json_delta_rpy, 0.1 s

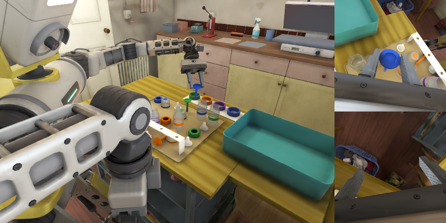R 291 -279 257, 0 0 -100, 0 100 0, 110. L 514 323 218, 8 -74 -66, -99 -10 0, 39. Base. Camera 337 -503 603, 4 85 -53, 100 -6 -2

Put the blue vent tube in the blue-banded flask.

{"left": {"position": {"x": 10.7, "y": 15.4, "z": -3.2}, "rotation": {"roll": -2.6, "pitch": -0.4, "yaw": 2.5}, "grip": 0.32}}
